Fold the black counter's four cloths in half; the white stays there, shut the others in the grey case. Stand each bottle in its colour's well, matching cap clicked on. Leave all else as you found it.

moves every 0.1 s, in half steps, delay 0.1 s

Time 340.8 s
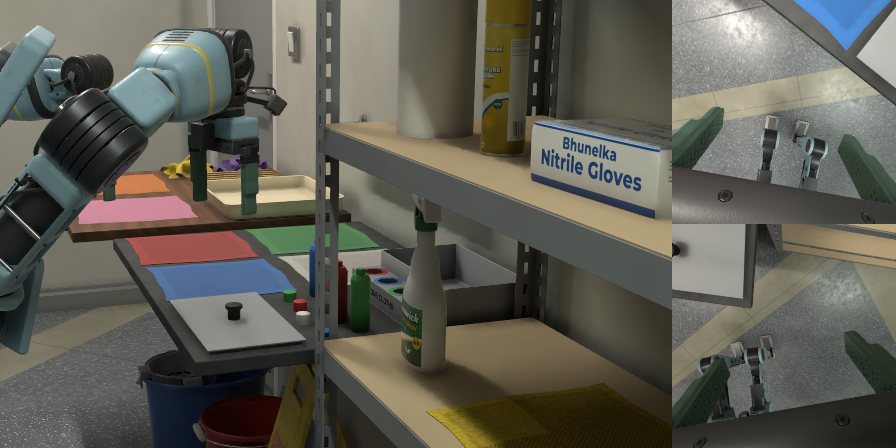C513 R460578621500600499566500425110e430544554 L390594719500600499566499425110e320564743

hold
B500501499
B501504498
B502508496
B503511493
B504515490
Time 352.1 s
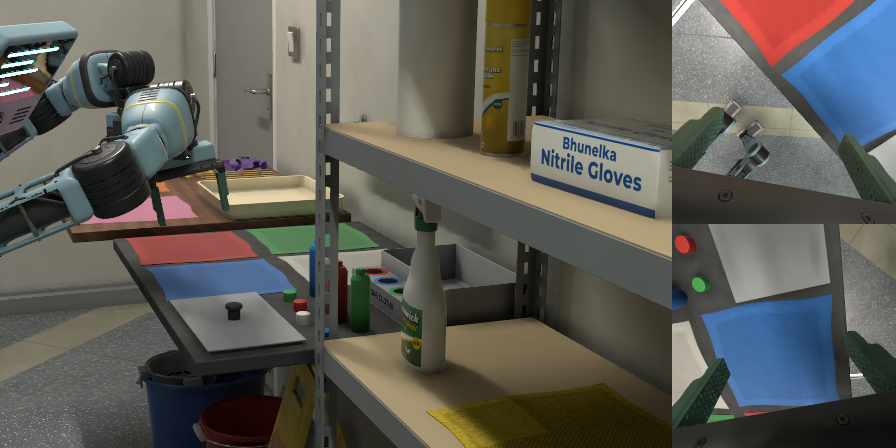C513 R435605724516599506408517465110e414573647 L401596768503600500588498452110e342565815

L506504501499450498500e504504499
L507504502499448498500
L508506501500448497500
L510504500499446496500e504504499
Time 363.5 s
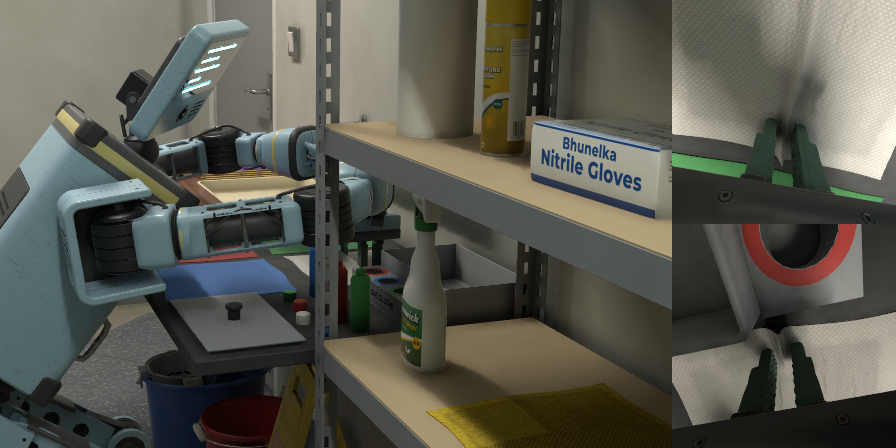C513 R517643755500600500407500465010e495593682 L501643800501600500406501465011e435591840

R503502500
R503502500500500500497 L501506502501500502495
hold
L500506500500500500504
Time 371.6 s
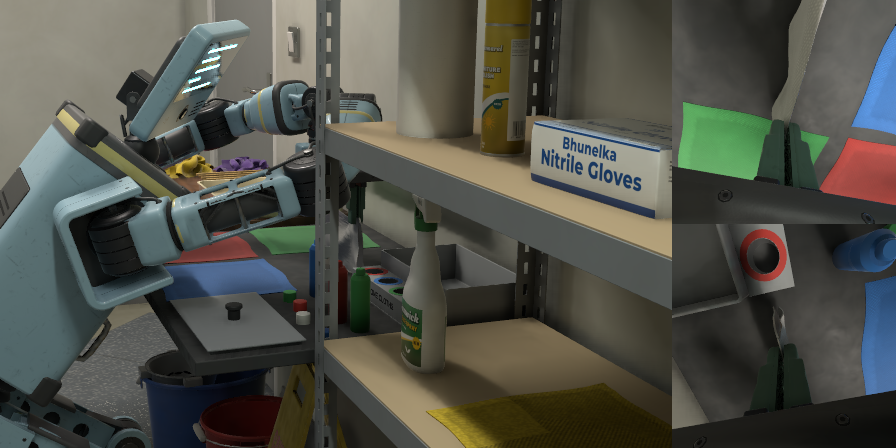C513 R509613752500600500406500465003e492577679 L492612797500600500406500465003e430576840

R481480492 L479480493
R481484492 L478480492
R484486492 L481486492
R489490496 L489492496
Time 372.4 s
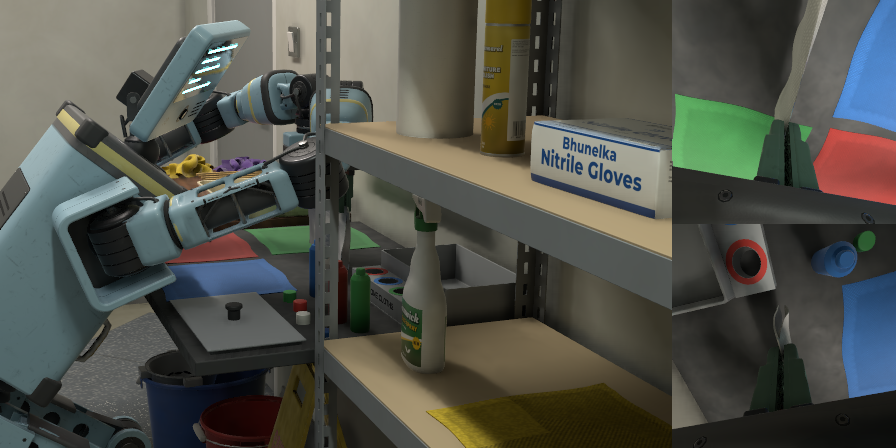C513 R504608750500600500406500465003e491575677 L487608795500600500406500465003e428573841

hold
hold
hold
hold
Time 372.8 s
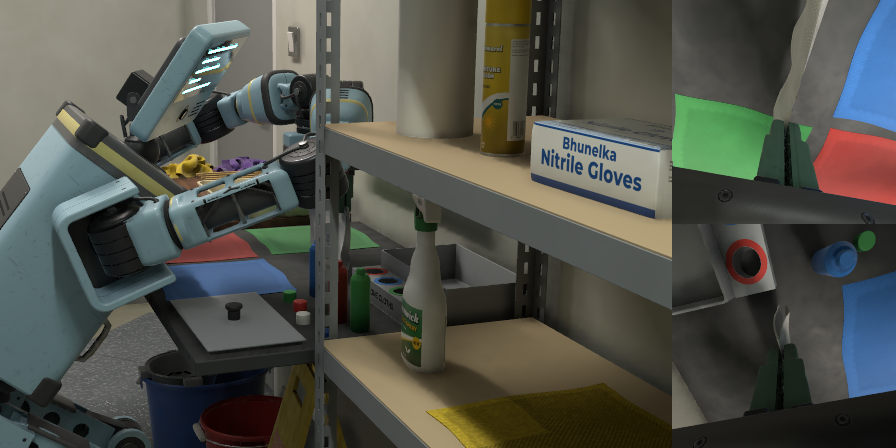C513 R504608750500600500406500465003e491575677 L487608795500600500406500465003e428573841

hold
hold
hold
hold
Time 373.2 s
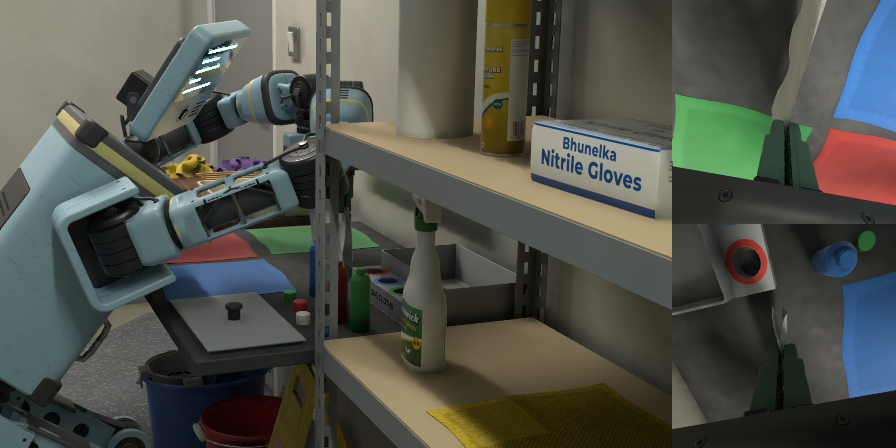C513 R504608750500600500406500465003e491575678 L487608795500600500406500465003e428573841

hold
hold
hold
hold
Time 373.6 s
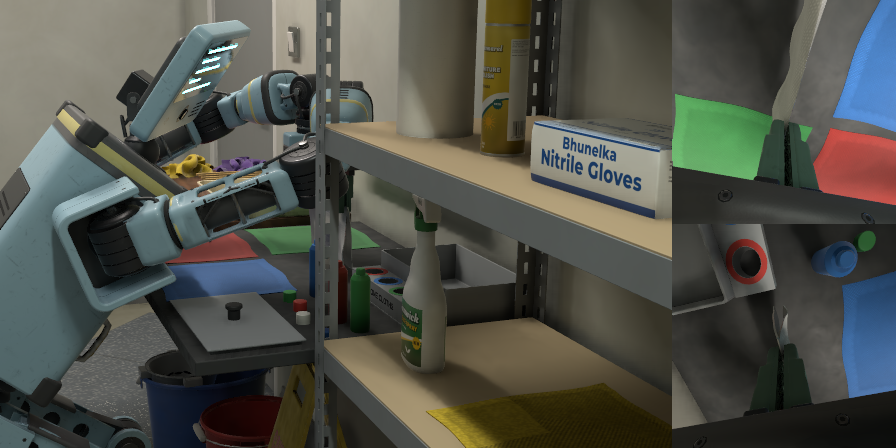C513 R504608750500600500406500465003e491575678 L487608795500600500406500465003e428573841

R502512499500500497500 L500510500500500497500
R502522499502500496500 L500522503501500494500
R503526500503500495500 L501526504501498494500
R503522500502500493500 L502524503503498495500
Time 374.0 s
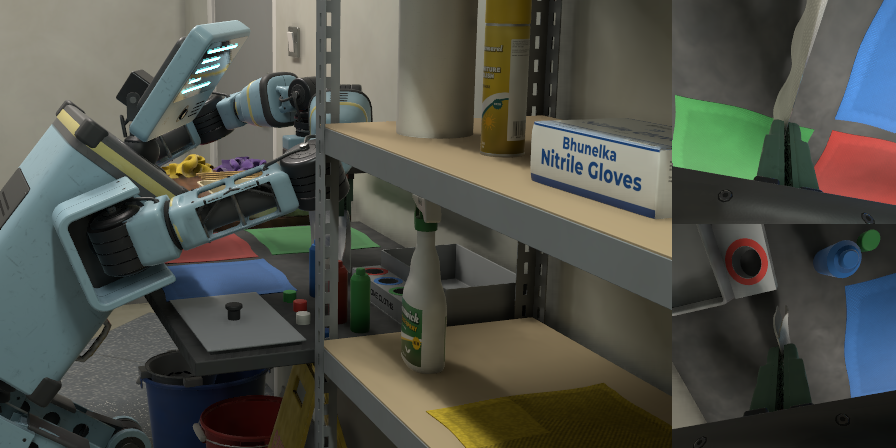C513 R504611750502600501406502465003e492576676 L487611795502600501406503465003e427575843

R503522500501500494500 L501522502503500495500
R504520502501500494500 L502520503502500493500
R508518504502500493500 L507518505502500493500
R512516503503500490500 L512516506504500492500
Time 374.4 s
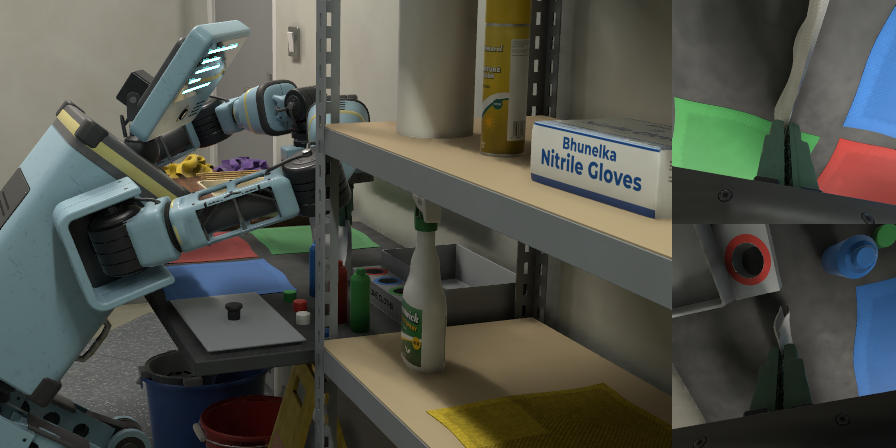C513 R505615751506600502407507465003e492578675 L488615796507600502407507464003e426576845

R518516503503500490500 L518514506504500492500
R522514508503500490500 L522514508504500492500
R526516510504500489500 L524516511504500489500
R526520510506500488500 L526520510506500488500
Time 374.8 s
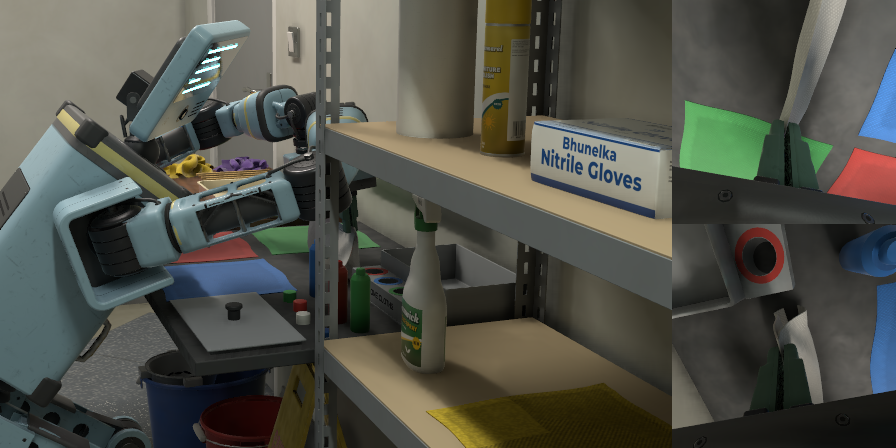C513 R509619752513599505407514465003e493580675 L492619797513599505407514465003e427578845

R527522509506500488500 L527522512506500488500
R530522509504500489500 L530522512504500489500
R532522511504500489500 L531522513504500489500
R530524512504500486500e502506499 L530524512506500488500
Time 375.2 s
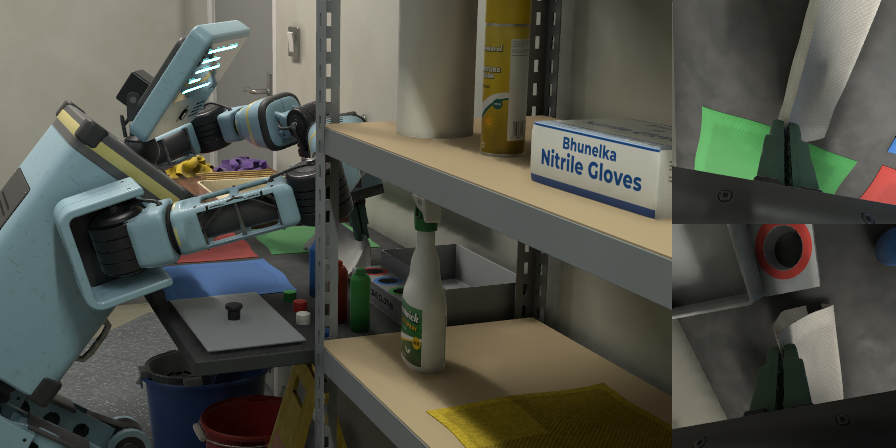C513 R515623754521597508409523465003e494583674 L498623800521597508409523465003e428580845

R529524510504500489500e503506500 L527524512506500488500
R529524510503502490500e502508503 L527524512504500489500
R529526510503502490500 L527526512503500490500
R527526512503500490500 L527528512504500492500
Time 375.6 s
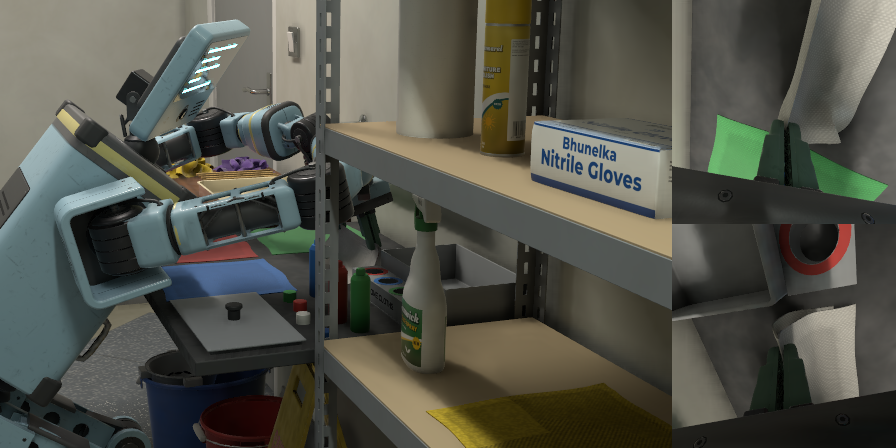C513 R521629757529595511411531466003e494585675 L504629802529595511411531466003e429584845

R525524508505500491500 L526524510505500491500
R522524508505500491500 L522522508505500491500
R521520507502500493500 L519520508502500493500
R518518506501500494500 L516518508501500494500e503502498
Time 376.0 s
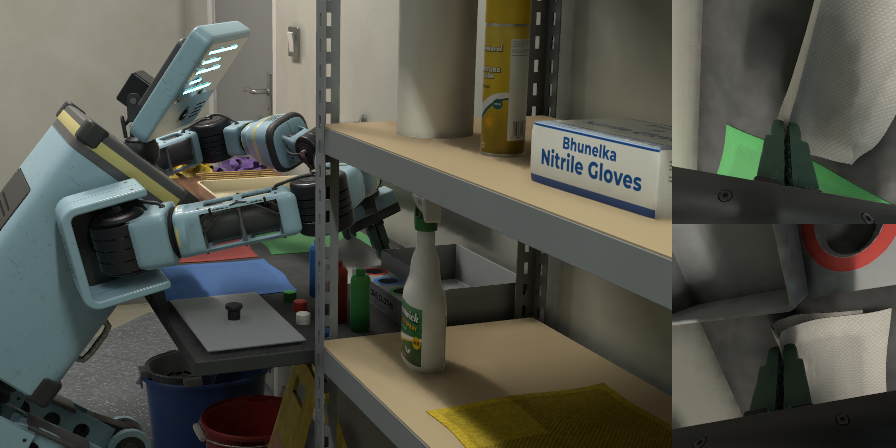C513 R526634759535593514413537467003e495588676 L509634804535593513413537467003e430586845

R515518506501500494500 L513518507502500496500
R514516504502500493500 L512514506503500495500
R511516504 L512516506503500495500
R510510503502500496500 L511512504501500494500
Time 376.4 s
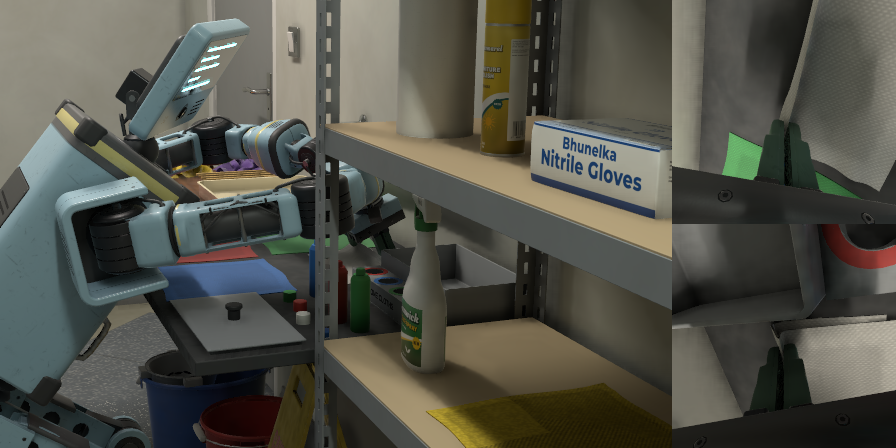C513 R529638760538591515415541467003e495589676 L512637805538591515414541468003e430587845

R506506501
L501502502
hold
hold
hold
